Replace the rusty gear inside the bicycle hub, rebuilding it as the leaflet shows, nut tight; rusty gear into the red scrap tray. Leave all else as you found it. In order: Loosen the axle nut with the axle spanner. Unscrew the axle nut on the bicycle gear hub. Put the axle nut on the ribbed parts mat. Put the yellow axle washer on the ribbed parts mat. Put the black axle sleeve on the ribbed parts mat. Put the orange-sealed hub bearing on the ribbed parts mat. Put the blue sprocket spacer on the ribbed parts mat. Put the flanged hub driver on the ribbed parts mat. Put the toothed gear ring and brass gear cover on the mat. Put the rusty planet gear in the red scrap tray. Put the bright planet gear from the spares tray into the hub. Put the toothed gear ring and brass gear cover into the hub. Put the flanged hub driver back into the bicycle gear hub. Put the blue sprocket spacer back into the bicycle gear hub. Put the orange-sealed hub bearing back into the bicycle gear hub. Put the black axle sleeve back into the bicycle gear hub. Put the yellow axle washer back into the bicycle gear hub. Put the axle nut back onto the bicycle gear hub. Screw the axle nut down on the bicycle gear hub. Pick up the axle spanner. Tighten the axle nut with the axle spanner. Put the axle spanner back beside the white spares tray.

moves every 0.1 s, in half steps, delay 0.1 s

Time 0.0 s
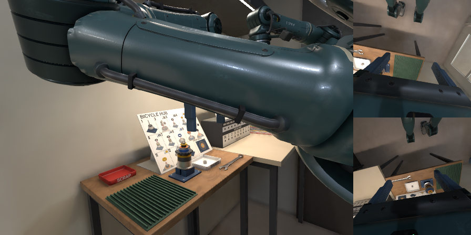C506 R570493402499600500430499428110e640453425 L518516355500600500430500428110e476479296

hold
B504498500
B513492500
B526483500
B538476500
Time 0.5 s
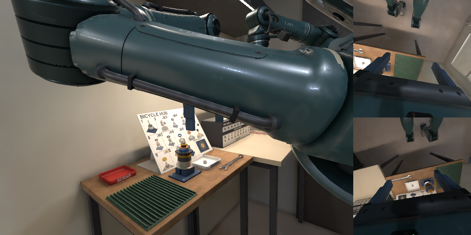C506 R569493405499600500430499428110e640453427 L517516358500600500430500428110e476479299

B547471500
B550469500
B549469499
B544472499
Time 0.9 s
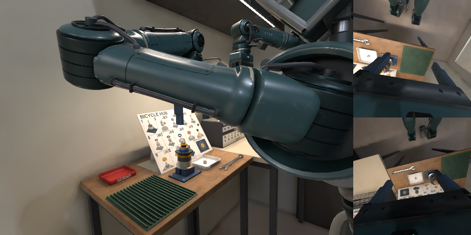C506 R563493428499600500430499428110e635453448 L511516382500600500430500428110e471479320

B536478500
B524485500
B511493500
hold
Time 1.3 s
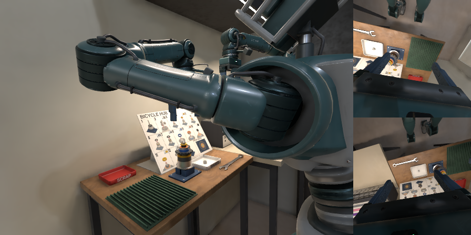C506 R559493445499600499430499428110e630453467 L507517399500600499430500428110e466479338

hold
hold
hold
hold
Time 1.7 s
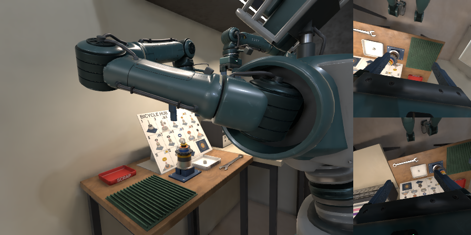C506 R560493444499600500430499428110e630453467 L508516398500600500430500428110e466479339

hold
hold
hold
L480506497500536500460e494508486
L460514491500572500460e493512470
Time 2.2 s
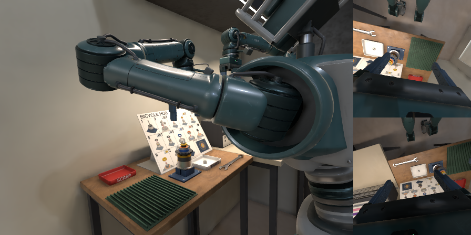C506 R560493444499600500430499428110e630453467 L507516398500600500428500430110e466479339

L451518490500588500460e490522467
L451518490500590500460e489530472
L452520491500590500460e492520469
L455522491500588500460e495514469
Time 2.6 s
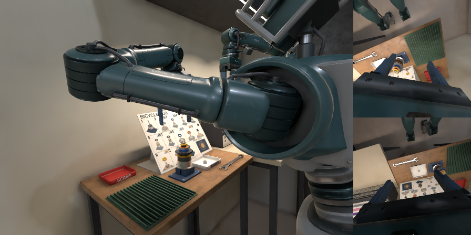C506 R560493444499600500430499428110e630453467 L497520396500600500401500488078e464484333

L455522491501588501460e495520472
L456524490501588501466e495528477
L458526491500590500500e495530477
L458530491500590500500e496528479
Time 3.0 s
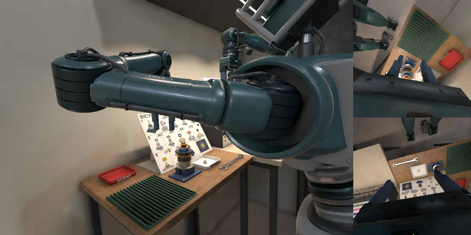C506 R560493444499600500430499428110e630452467 L488525394500600500413500550042e463488326

L462532493501590501500
L465536493501588501500
L473540495500588500500
L480540497500586500500
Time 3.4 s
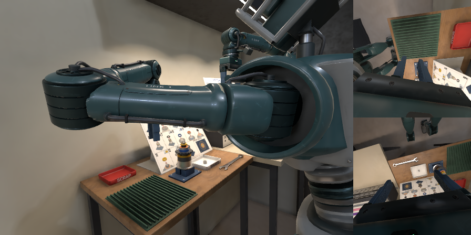C506 R560493444499600500430499428110e630452467 L480533392500600500462500592030e462495322

L490528498501568501500
L497514500501544501500e500504494
L500504500501522501500e501494499
hold
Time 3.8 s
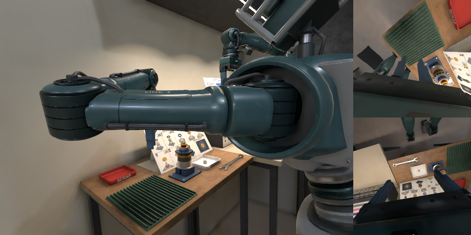C506 R560493444499600500430499428110e630453467 L478538392500600500505500600030e462499320

hold
L500500500500500500500
hold
R499500499499500501500
R497502491494500503500
R492504483490502504500
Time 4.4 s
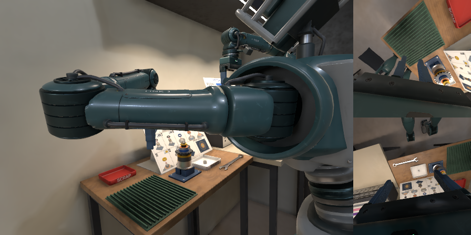C506 R560493444499600499430499428110e630453467 L478538392500600500506500600030e462498320

R488504473483502505500
R483504463477504508500e501504504
R481500455472506511500e504504504
R476496447467506512500e504510507
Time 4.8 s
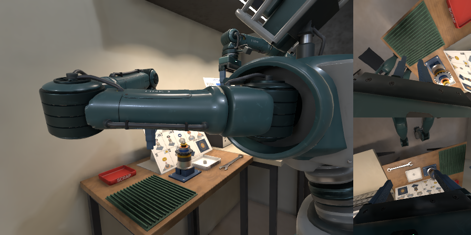C506 R557494438495599488429487430110e630454468 L478538392500600500506500600030e462498320

R474490442460508514500e504514510
R471482436455512514500e506516511
R467472432448516515500e506518514 L500500500
R464460432443520514500e506520514
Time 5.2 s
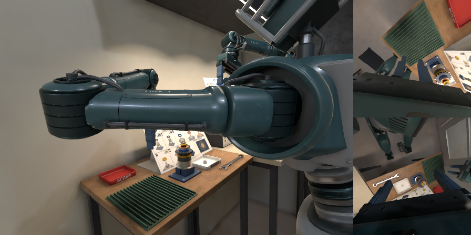C506 R551492426483591461428462442110e631456470 L478538392500600500506500600030e462498320

R460448436438524514500e507522516
R457434442433528512500e507524516
R454424456429532508500e508524514
R451414473425536503500e508526514
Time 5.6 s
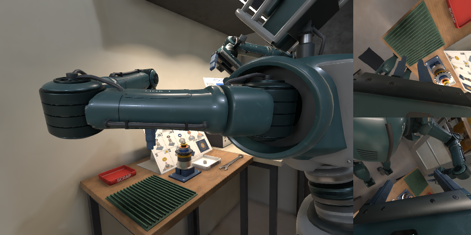C506 R543481412466563430426436478110e632460473 L478538392500600500506500600030e462498320

R446410494422540501500e510528516
R443408519419546495500e510528516
R442414543417548489500e511528514
R440428567415550485500e511530514
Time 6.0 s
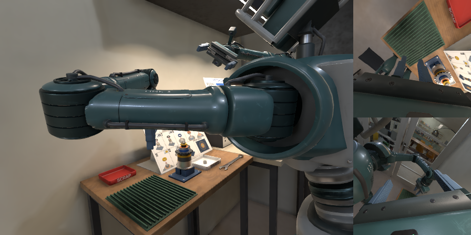C506 R532462410443519420428441537110e634466476 L478538392500600500506500600030e462498320

R441448591415552479500e513532513
R445472610415552474500e514530511
R452500620414554467500
R461530625417554461500
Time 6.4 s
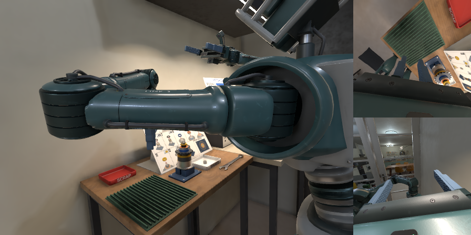C506 R519450429417486446447492584110e636472478 L478538392500600500506500600030e462498320

R472560626418552457500e511530509
R485588619420550453500e511530509
R499608605421550448500e510526507
R515616584424548448500e506522506
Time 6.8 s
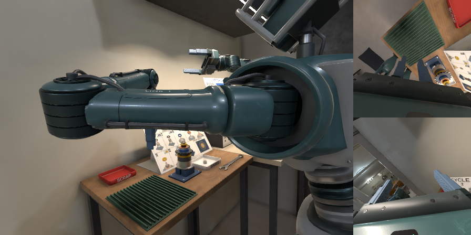C506 R513462455401495489489557581110e639478480 L478538392500600500506500600030e462498320

R526622567427546448500e503520506
R536620551431546447500e500514506
R548616537435546448500e496512504
R558608525440546450500e496512504
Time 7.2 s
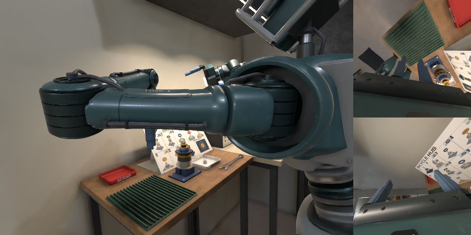C506 R518487471407535515538586535110e640482481 L478538392500600500506500600030e462498320

R568600512447546451500e496510504
R572588502452544451500e494510506
R576578495457540453500e494514506
R578566488464536454500e496510504
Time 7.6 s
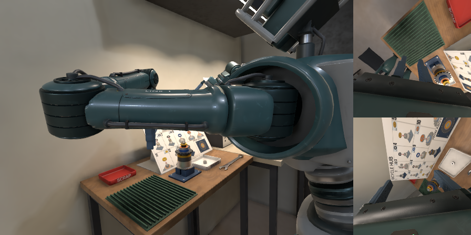C506 R531509473433572519570569482110e639485482 L478538392500600500506500600030e462498320

R579554484469534457500e497508503
R575542482474532459500e494506503
R572534482478528460500e494508503
R565526484483522463500e494506503
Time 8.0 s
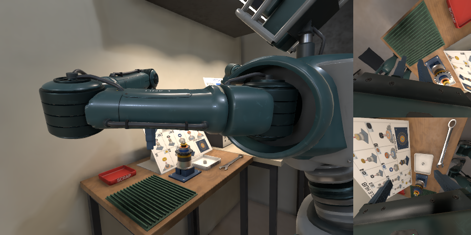C506 R548521470464592511578537449110e639487483 L478538392500600500506500600030e462498320

R560518486486520469500e499504501
R552512488489516472500e497506503
R544508488492514477500e496506501
R535504490495510480500e496504501
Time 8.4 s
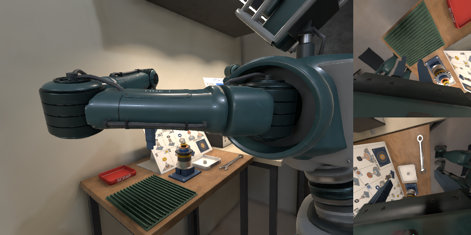C506 R561526467488599504575512434110e639489484 L478538392500600500506500600030e462498320

R527502493496508484500
R516502496496504490500
R507502499499502496500
R503500500
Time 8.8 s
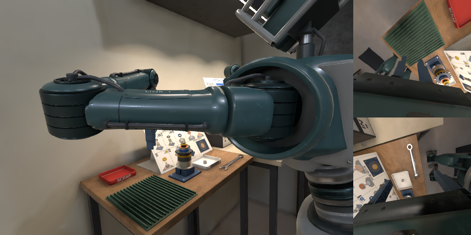C506 R567527465499600500571501430110e638489484 L478538392500600500506500600030e462498320

hold
hold
R500522500500500500460
R500544500500500500460
